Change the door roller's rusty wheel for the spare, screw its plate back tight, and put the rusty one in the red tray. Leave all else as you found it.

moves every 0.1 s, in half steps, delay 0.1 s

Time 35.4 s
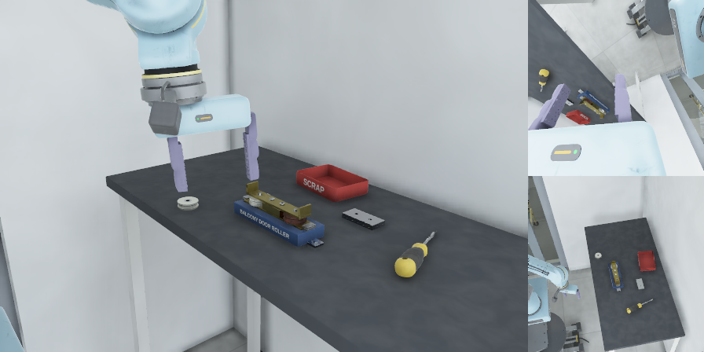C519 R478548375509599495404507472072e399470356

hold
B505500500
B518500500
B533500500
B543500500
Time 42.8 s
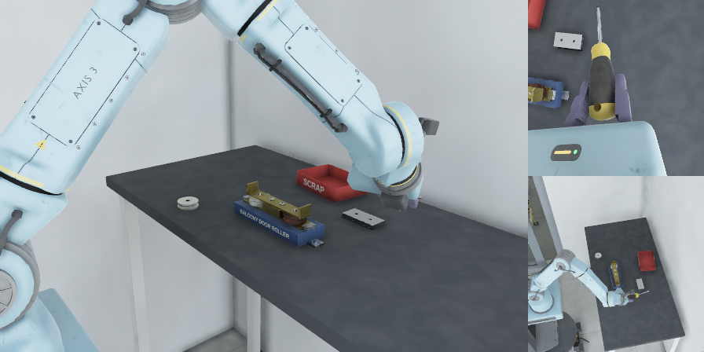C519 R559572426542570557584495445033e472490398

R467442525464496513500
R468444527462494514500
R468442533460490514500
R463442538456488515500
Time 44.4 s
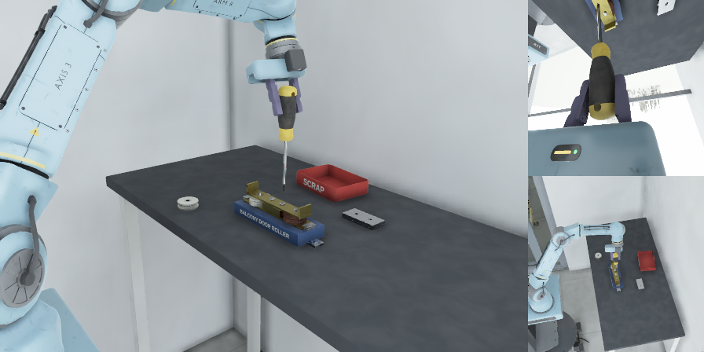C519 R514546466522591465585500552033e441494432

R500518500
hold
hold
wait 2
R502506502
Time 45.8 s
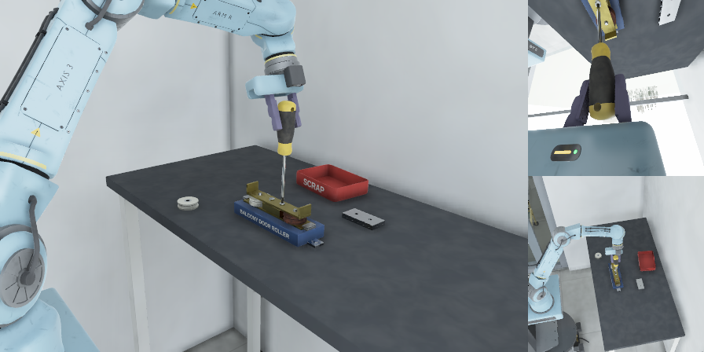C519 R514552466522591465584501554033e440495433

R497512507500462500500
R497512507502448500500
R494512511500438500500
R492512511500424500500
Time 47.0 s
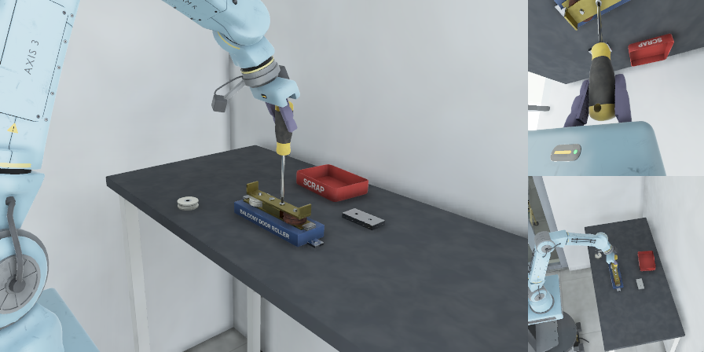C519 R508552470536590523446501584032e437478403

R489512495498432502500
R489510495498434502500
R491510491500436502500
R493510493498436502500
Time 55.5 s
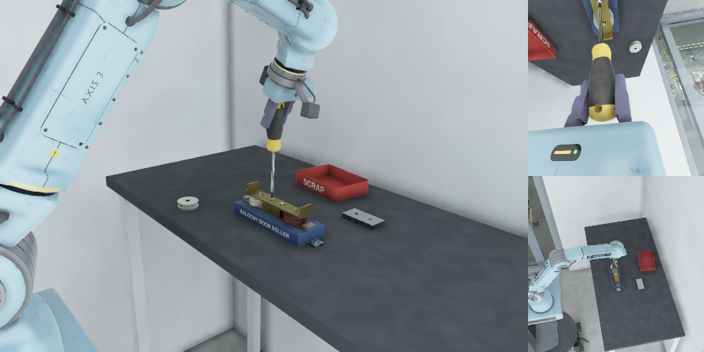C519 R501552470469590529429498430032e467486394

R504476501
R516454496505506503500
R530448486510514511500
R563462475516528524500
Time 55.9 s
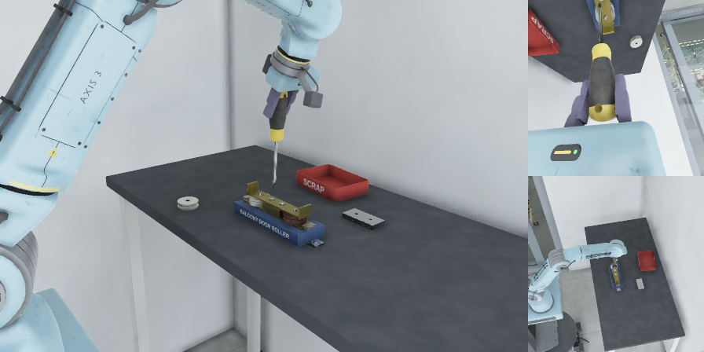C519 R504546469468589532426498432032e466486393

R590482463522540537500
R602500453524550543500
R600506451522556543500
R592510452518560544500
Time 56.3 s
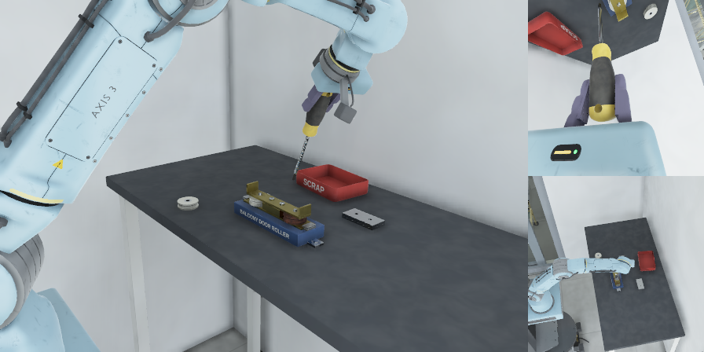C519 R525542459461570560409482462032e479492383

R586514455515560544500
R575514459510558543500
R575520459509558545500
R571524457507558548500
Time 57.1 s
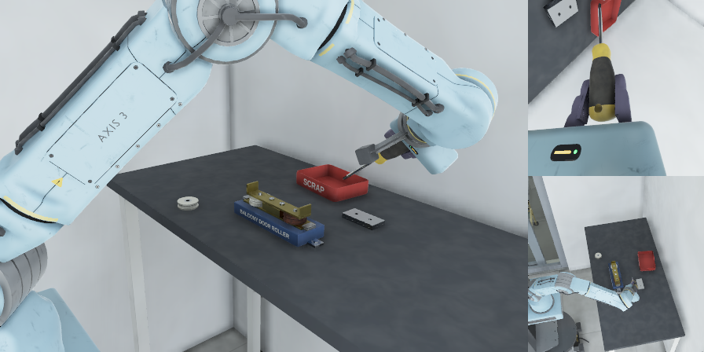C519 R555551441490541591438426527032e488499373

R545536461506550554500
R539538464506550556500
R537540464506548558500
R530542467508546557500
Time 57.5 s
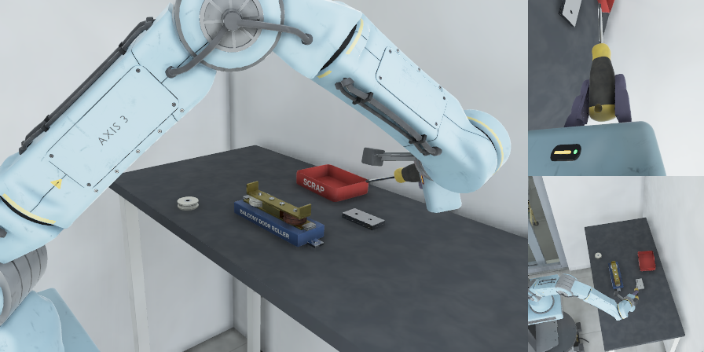C519 R565560433509536593487408537032e490500371

R524544468510546557500
R518540471510546557500
R512542474512546557500
R505540479514544557500
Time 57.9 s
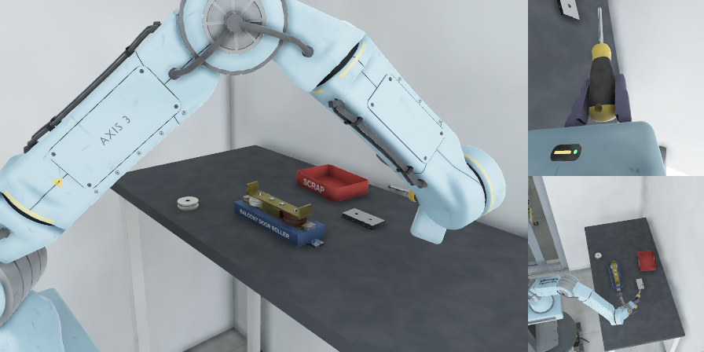C519 R570569426526537589539411525032e491502372

R501542482517544558500
R502538486517542558500
R499536490518542558500
R491532495520544558500
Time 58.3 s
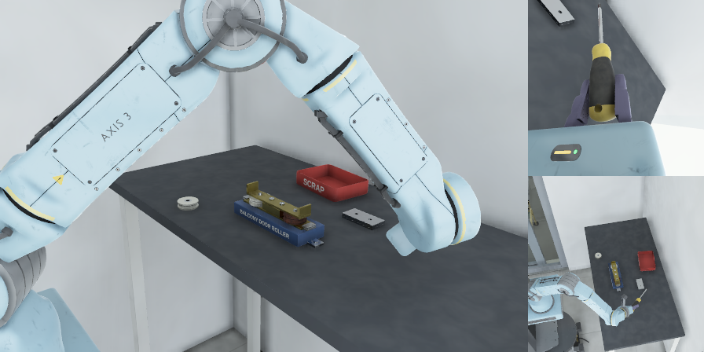C519 R570578422538540584577437495032e491502375

R488530500522544557500
R491526505522542557500
R491528507522540553500
R491546509520534544500
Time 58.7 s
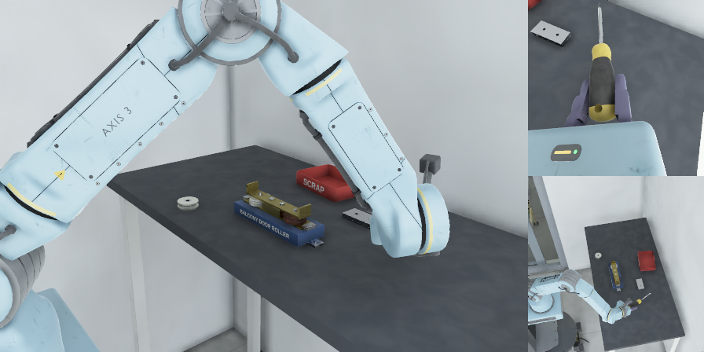C519 R568584423546545577589478459032e490501379

R493564509515526534500
R499564506509514519500
R498550502
R500536500
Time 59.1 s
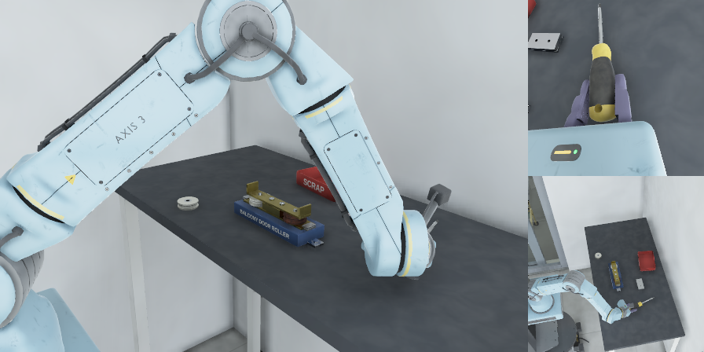C519 R567597424549547573583500444032e493505383

R498520500500500500500
R498510500
R498504500500500500513
hold
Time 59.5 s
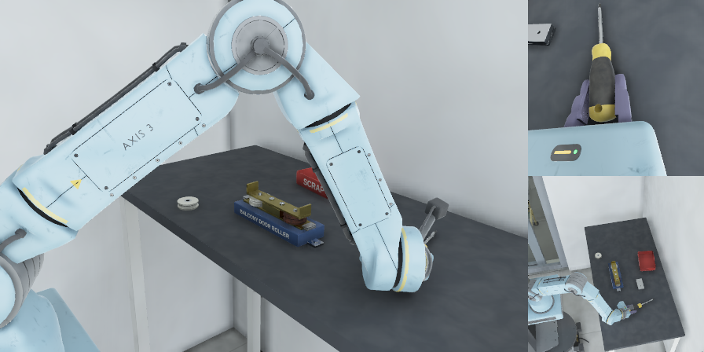C519 R567601424549547573583500444032e496509383

R500500500
hold
hold
hold
R504482497
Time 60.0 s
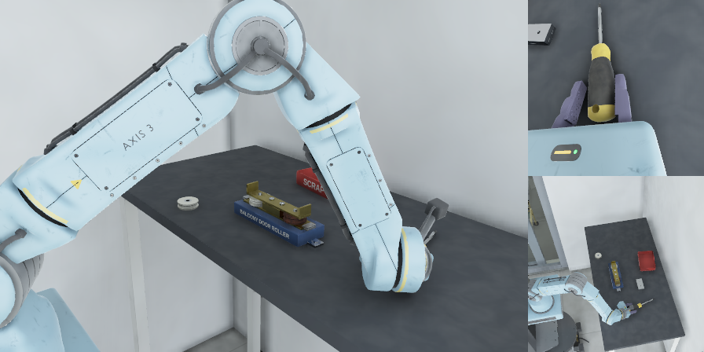C519 R567601424549547573583500444045e496509383

R506460497500500500472
R494434503501496506500
R480422515502488516500
R458432532502480530500e459462512
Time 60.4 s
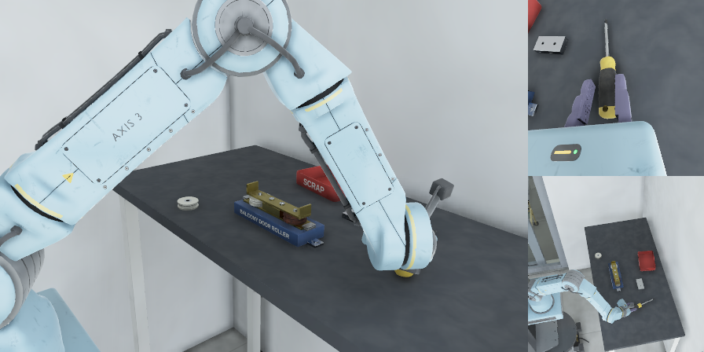C519 R566591425546548575584503446025e492504382

R440458545500474542500e468478541
R429474553495472547500e474488554
R421478554483474553500e472488557
R415480557472476557500
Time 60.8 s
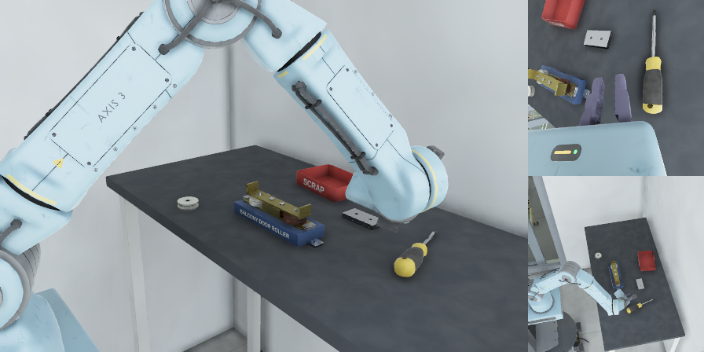C519 R553581434514560579587530462017e484498389

R408484562455484553500
R402490563440492547500
R408496562436502530500
R419502554435510513500
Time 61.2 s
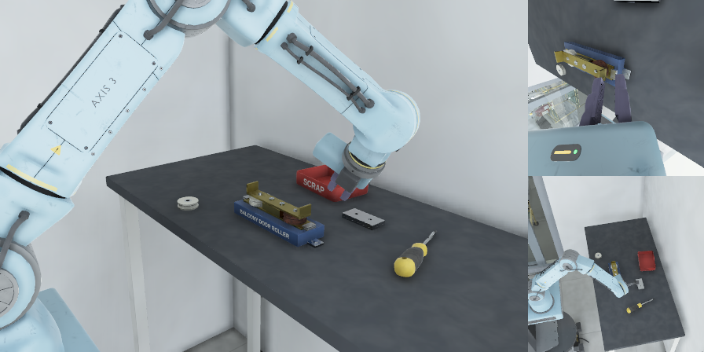C519 R531578449480586548575545451017e471494408

R425506551439516501500
R436510546448522489500
R442512543453524481500
R453510535463522479500
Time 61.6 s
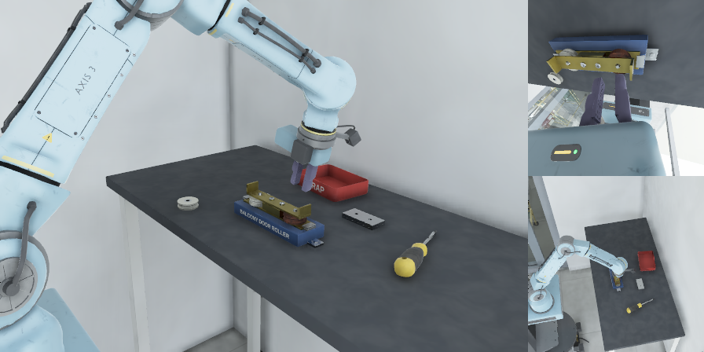C519 R517579458488598515568520430017e458493421

R466508527475516481500
R482506515488510488500
R493502505
hold
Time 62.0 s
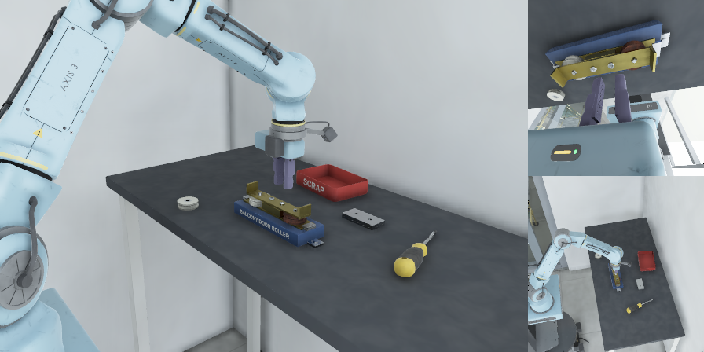C519 R511581463500600500561500421017e445495430

hold
hold
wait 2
R500512500
R498526500498500500500
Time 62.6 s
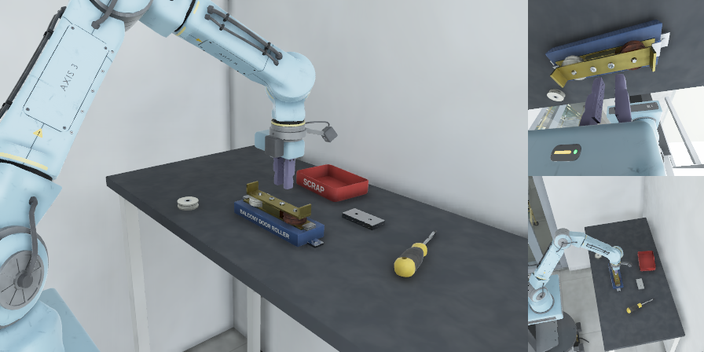C519 R511581463500600501561500421017e445495430

R498536500
R500536500
R500532498
R500522498
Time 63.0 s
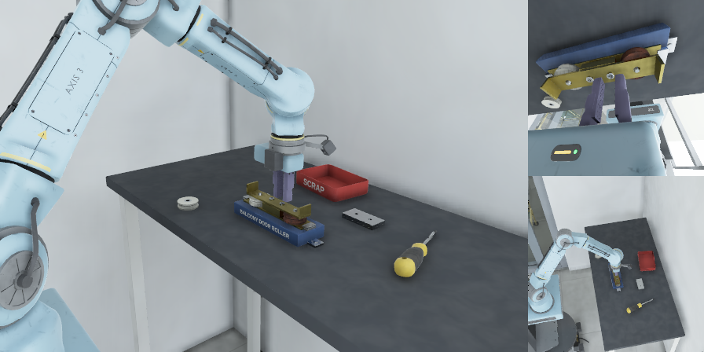C519 R511588463500600500561500421017e446497433

R498510502
R497502505
R497500505
hold
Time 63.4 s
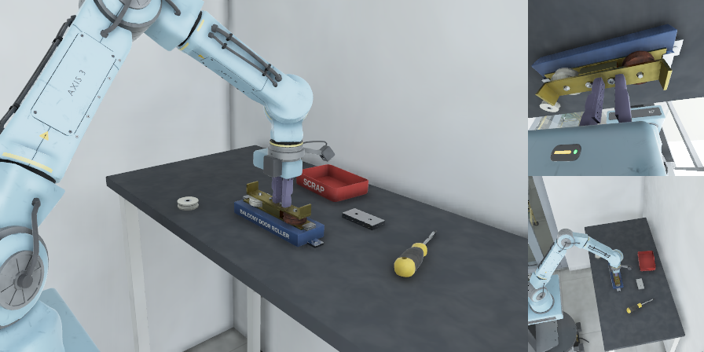C519 R510590464500600500561500421017e446498434

R500500500500500500483
hold
hold
hold
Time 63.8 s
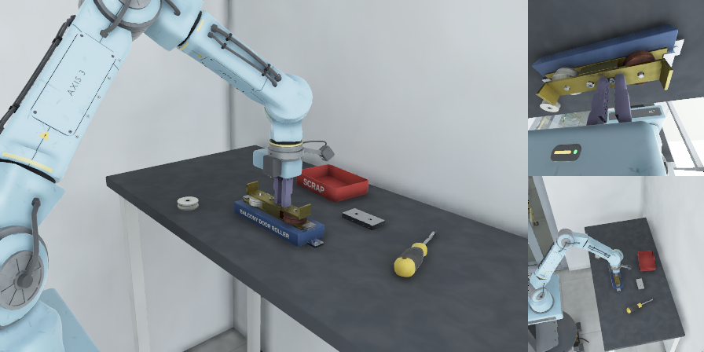C519 R510590464500600500561500421010e446498434

hold
hold
R502500500500458500500
R502500502500416500500
R503500504502396500500
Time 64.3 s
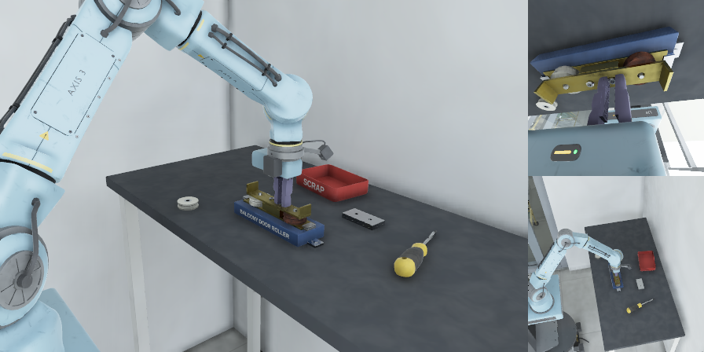C519 R510590464500600500571500429009e447498433

R503500504500390500500
R501500504500386500500
R501500504500386500500
R499498504500386500500
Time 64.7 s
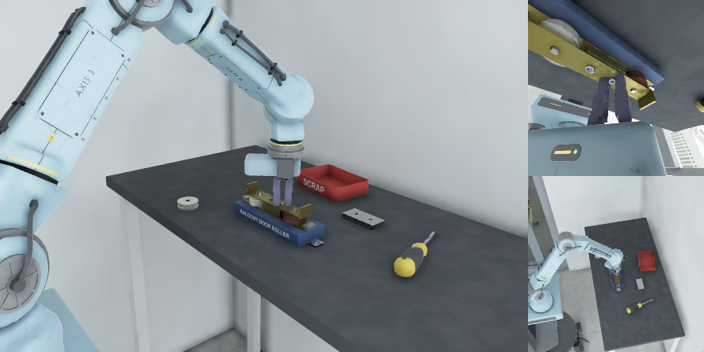C519 R511591465500600500600500504009e453495427

R499498504500386500500
R498498502500384500500
R496498503500384500500
R496498503500384500500
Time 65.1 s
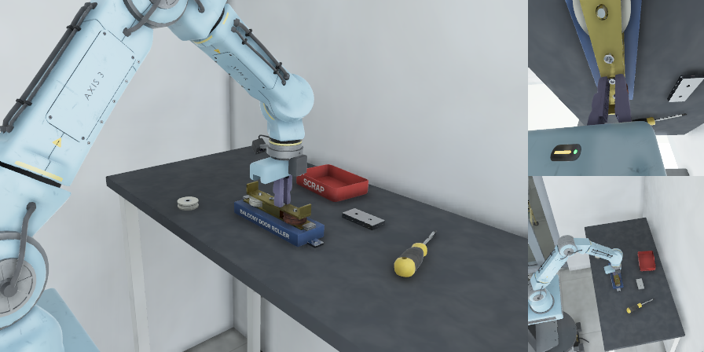C519 R510591466500600500561500579009e458494421

R496498501500386500500
R496498501500386500500
R496498499500386498500
R498498498502386500500
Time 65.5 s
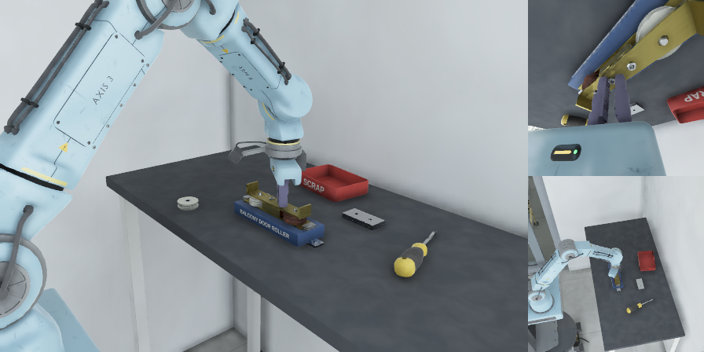C519 R509591466500600500478500598009e464494416

R498498498502384500500
R497498496502384500500e528502470
R499498496502384498500
R499498496500386500500
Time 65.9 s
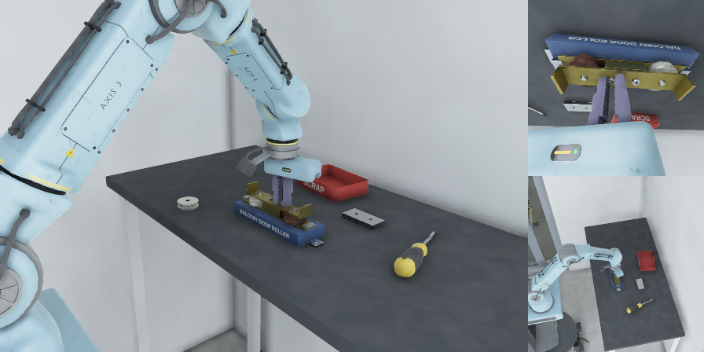C519 R508591465500600500411500546009e469494410

R501498496500390500500
R501498496502390500500
R502498498502392500500
R504498497502390500500
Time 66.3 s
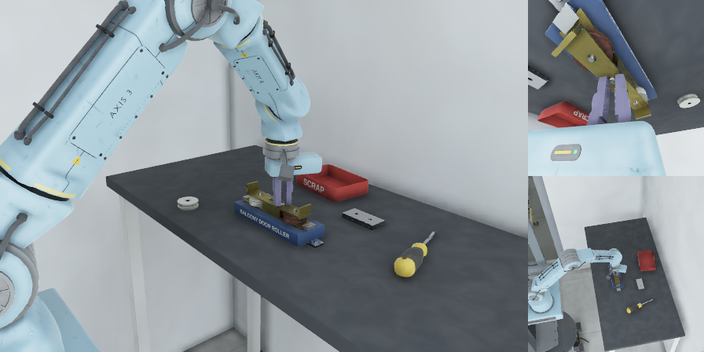C519 R508591464500600500407500463009e474495405

R504498497502390500500
R504498499500392500500
R504498499500396500500
R504498499502410500500
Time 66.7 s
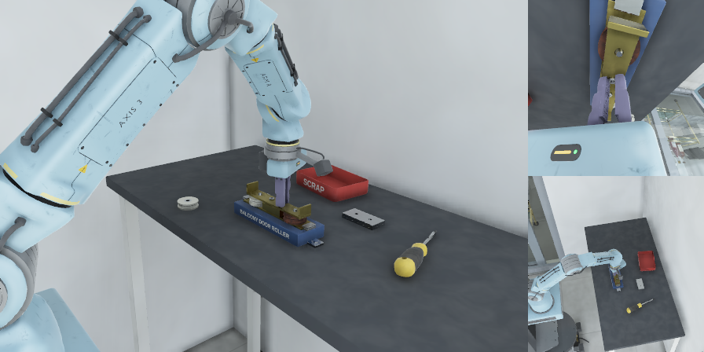C519 R509591464500600500464500407009e480497400

R502498502502438500500
R502498502500464500510
R500498500500484500507
hold
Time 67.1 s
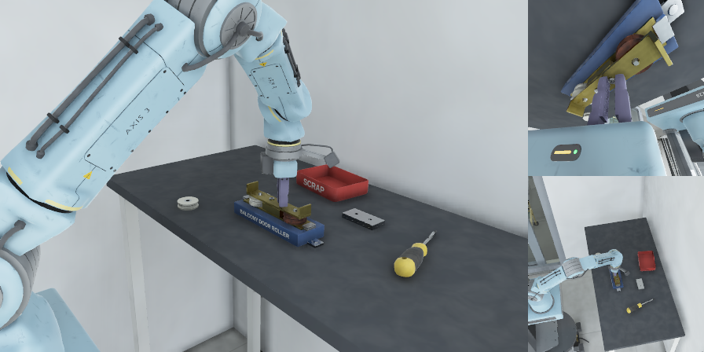C519 R510591464500600500514500401011e483499398

hold
R498500500500524502500e500500498
R495500497500562502500
R493500495500592500500
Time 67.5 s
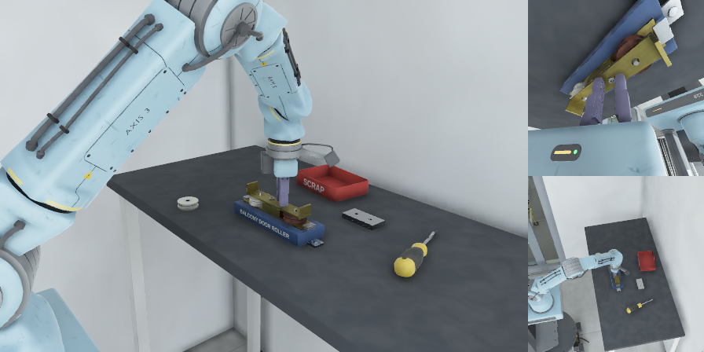C519 R510590463500600500503500400017e482499398

R492500499500602500500
R494500503500606500500
R495500505500606500500
R495500505500608500500
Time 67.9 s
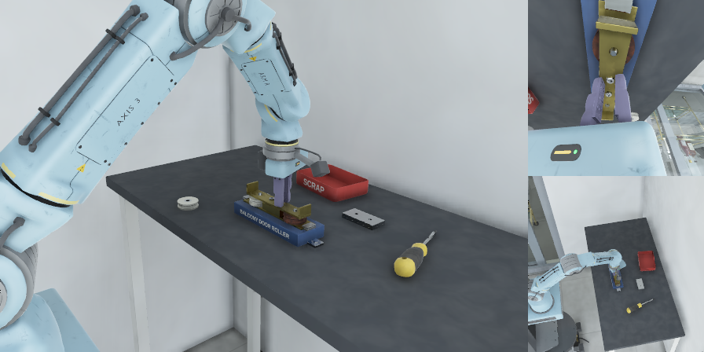C519 R508590463500600500440500420017e478496401

R497500507498610500500
R499500508498608500500
R499500508500610500500
R501500508500610500500
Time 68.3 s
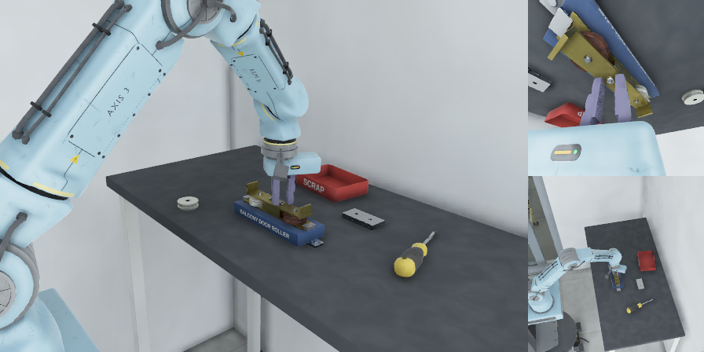C519 R507590465500600500401500490017e472494406

R503500508500612500500e481498523
R503500508500614500500e481500523
R505500505498614500500e479502525
R507500505498614500500
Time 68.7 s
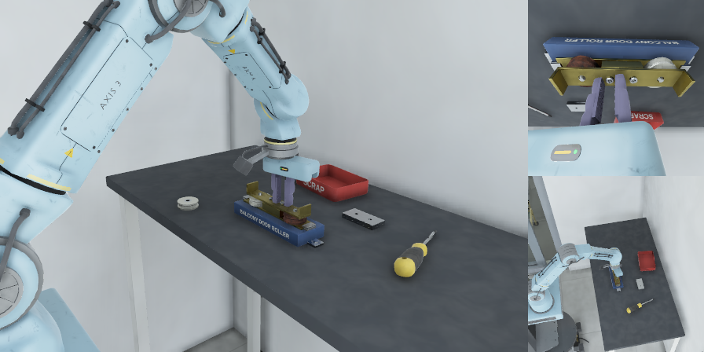C519 R508590466500600501428500569017e467494412

R508500503500616500500
R508500501500614500500
R508502499500614500500
R508502497500614500500
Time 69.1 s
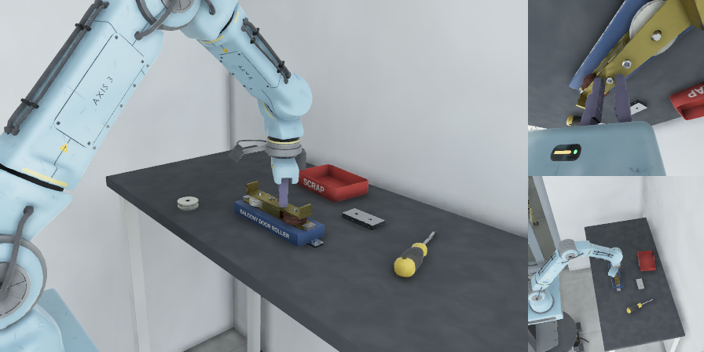C519 R510590467500600500507500600017e462494418

R507500495500616500500
R507500495500616500500
R505502493500616502500
R503502492500614502500
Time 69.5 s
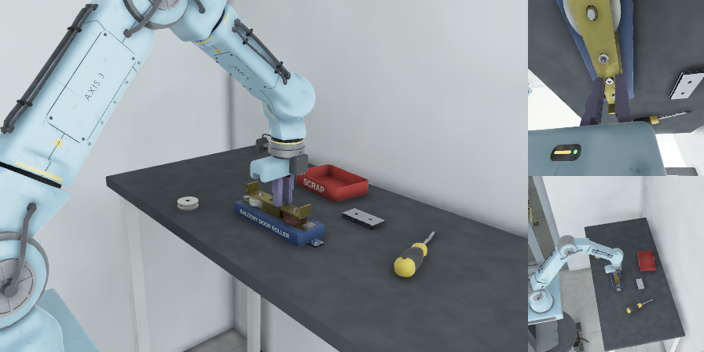C519 R511590466500600500581500559017e457495423

R501500492500616500500
R499500492498614500500
R497500492498616500500
R497500492500610500500
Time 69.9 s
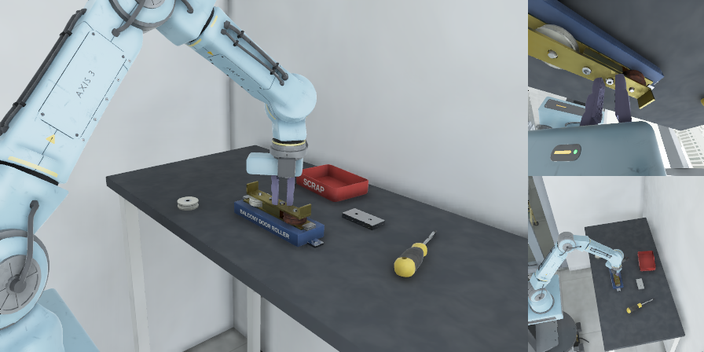C519 R511590464500600500597500476017e451496429

R493500497500582500500
R494500501500552500492
R496500503500524500500
hold
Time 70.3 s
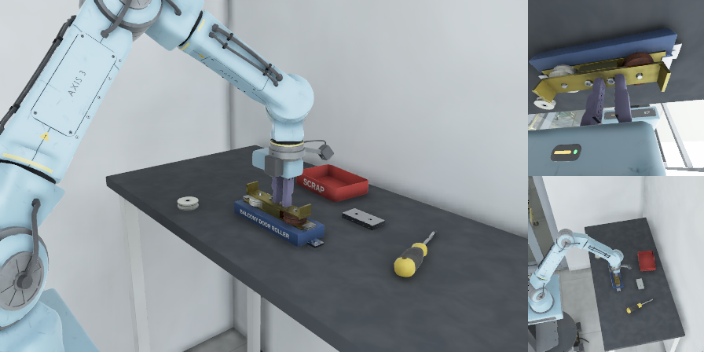C519 R510590464500600500563500423013e446498434

R500500500500500500497
hold
hold
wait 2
R502500500500458500500e516490484
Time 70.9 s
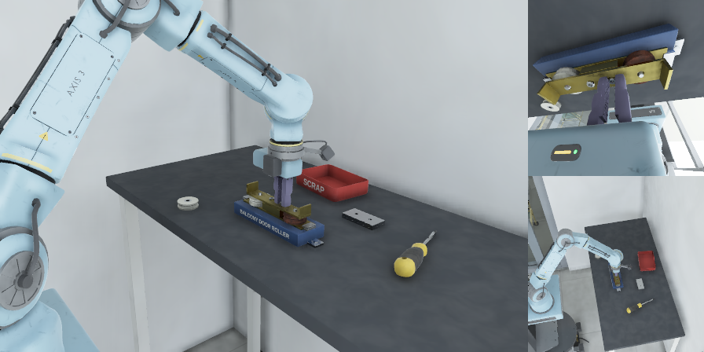C519 R510590464500600500561500421010e446498434

R502500502500416500500
R503500504500396500500
R503500504500386500500
R501500504502386500500
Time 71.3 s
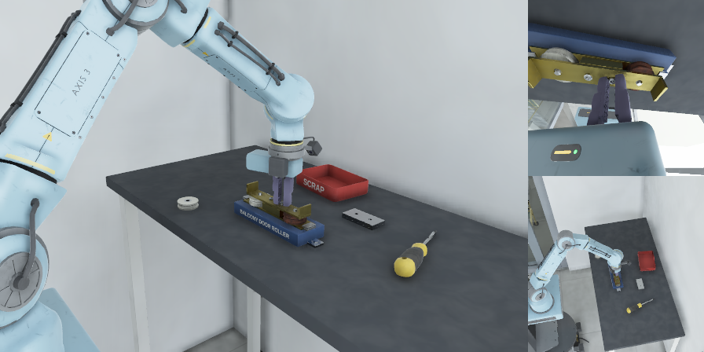C519 R511590464500600500592500462010e450496430

R501500504502386500500
R499500504500386500500
R499500504500384500500
R498500502500384500500
